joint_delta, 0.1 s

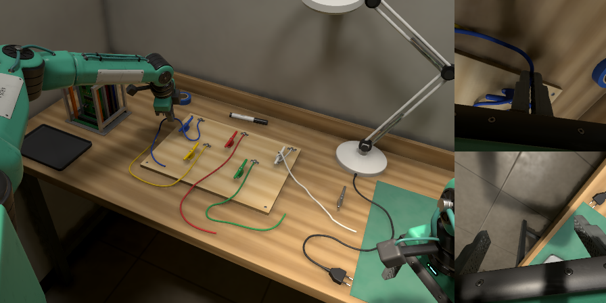R joints 100 15 -89 79 -81 96 -113, 633 -9 1069, 0 0 -100, 3 100 0, 110. L joints 80 87 -98 66 88 -57 -41, 477 846 851, 20 23 -95, 38 88 29, 4. Torso joints 612. Camera 256 -170 1581, 30 71 -64, 94 -34 6

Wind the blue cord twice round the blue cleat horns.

R498501499502498498501500 L517480444471518540441496 T503
